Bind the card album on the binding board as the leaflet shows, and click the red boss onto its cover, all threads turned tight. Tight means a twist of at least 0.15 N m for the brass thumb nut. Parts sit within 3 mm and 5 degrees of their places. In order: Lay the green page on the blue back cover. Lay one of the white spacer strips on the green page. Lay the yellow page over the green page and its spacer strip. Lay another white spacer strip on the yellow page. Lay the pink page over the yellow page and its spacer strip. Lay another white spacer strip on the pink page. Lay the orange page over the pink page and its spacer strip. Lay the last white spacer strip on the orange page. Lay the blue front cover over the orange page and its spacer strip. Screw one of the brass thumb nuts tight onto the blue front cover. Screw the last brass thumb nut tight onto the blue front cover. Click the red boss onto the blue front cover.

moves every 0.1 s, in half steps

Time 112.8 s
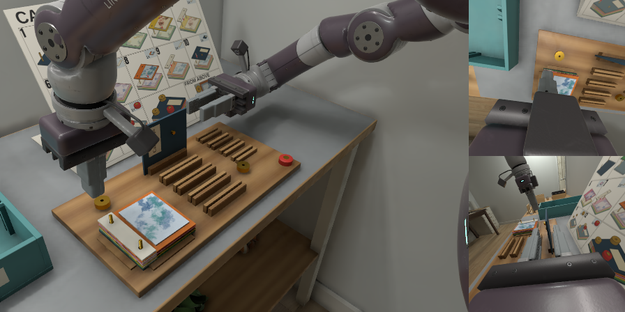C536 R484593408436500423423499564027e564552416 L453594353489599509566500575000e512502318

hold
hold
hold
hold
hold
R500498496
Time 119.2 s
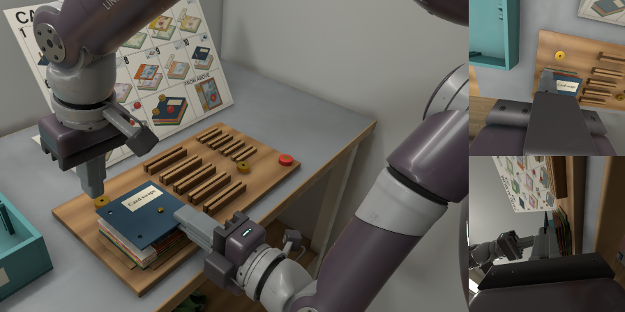C536 R484603351424501565501600499003e562545333 L453594352489599509566500575000e512502318

R502500500504500494500
R502496500507500487500
R502494500507500485500
R502494502507500487500
R502496502505500492500
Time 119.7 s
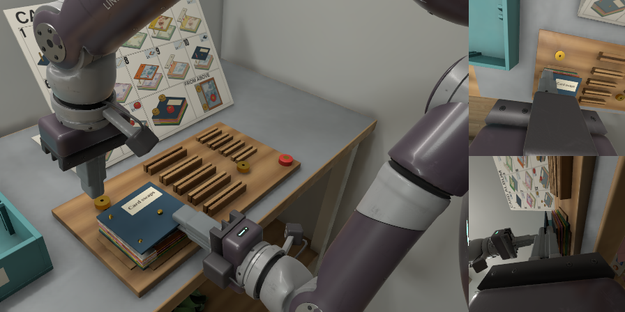C536 R484603351424506565511599505003e562543333 L453594352489599509566500575000e512502318

hold
R502498500500500500500
hold
R504498500500500500510
R504496500500500500506
hold
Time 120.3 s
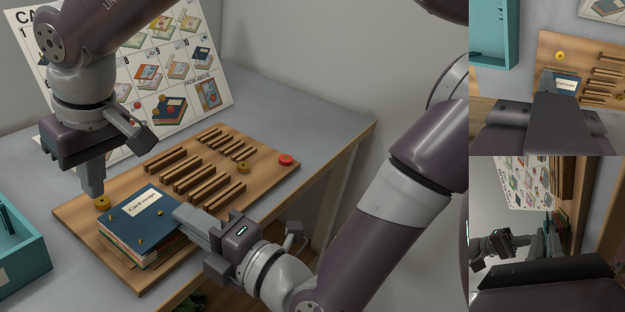C536 R484603351424506565513599506008e562542333 L453594352489599509566500575000e512502318

hold
hold
hold
R506498498
R515496491 L504498500500498500500
R525490484500498500500 L504498500500492498540
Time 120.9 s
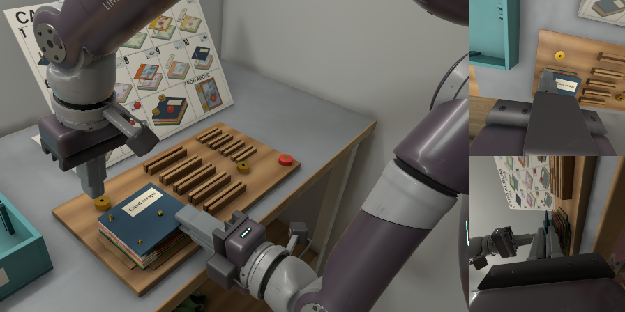C536 R486603350424506564513599506008e562542333 L453594352489599509565500576000e512502318

R535468487504492500500 L508498503500476498500
R541444493508484503500 L512500503500460496500
R547432514516474499500 L518502505500446496500
R550432532525466494500 L520504506500436494500
R552446552533464493500 L520504506500432494500
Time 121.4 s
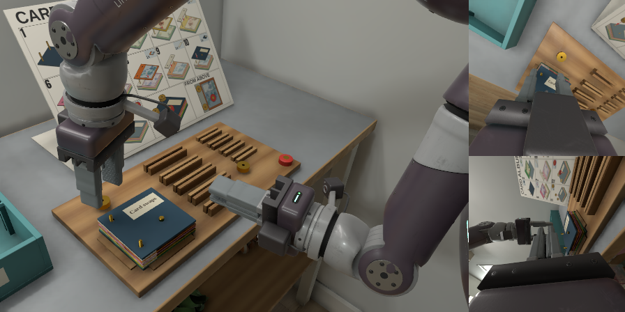C536 R497588353411501546513597522008e570525337 L457595353491599505524498597040e513502320

R553460566535464493500 L518504505500432494500
R556470579533466493500 L518504505500434494500
R559474589531468492500 L520502506502434494500
R559478593529470494500e497472614 L520502506502432494500e502502502
R559482595526474496500 L520502506501432492500
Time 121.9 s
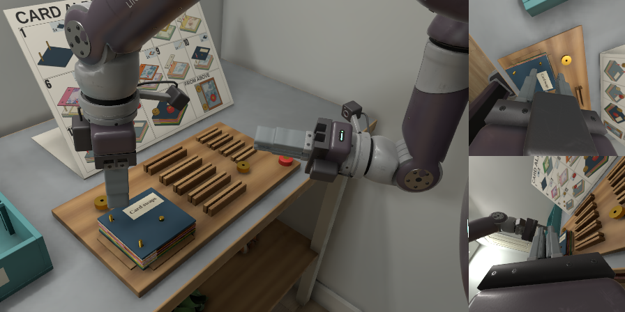C536 R512581375401500517508585551008e572513361 L461597355495600501462498592040e514503322

R552486600522478498500 L520504506501432492500
R548492606520480500500 L520506504500436494500
R545494610518482499500 L516502503500450496500
R543496612518484499500 L512500503500466496500
R541496610518484499500 L506500500500482498500
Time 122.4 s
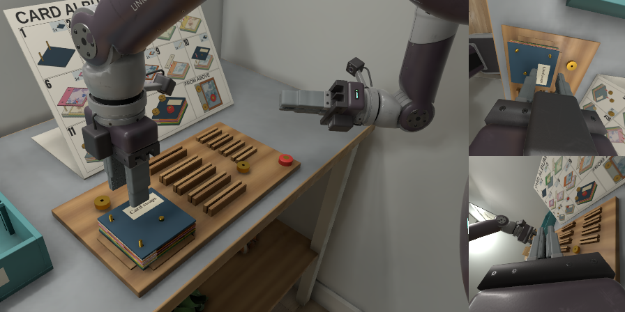C536 R523579403400499499499576565008e584511398 L465598356500600500424501565040e514504323

R540498606516486499500
R531500583512490499500
R522500554508492499500
R510498527
hold
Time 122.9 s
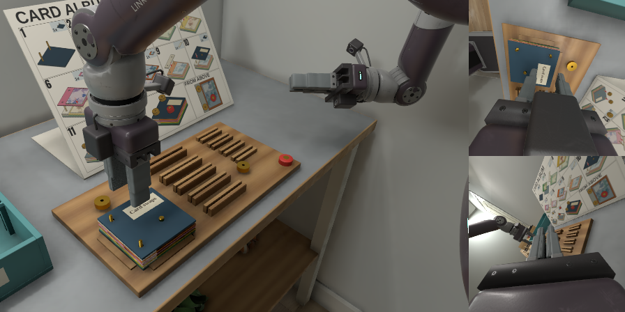C536 R529580420400500491493570571008e595512412 L465598356500600499424501565040e514504323

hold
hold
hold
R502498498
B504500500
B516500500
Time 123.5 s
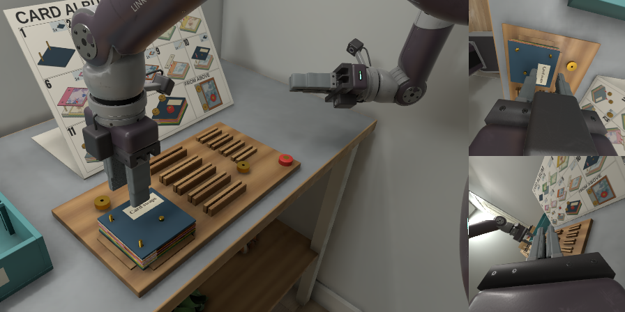C536 R529579420400500491494570571008e594512412 L465598356500600499424500565040e514504324

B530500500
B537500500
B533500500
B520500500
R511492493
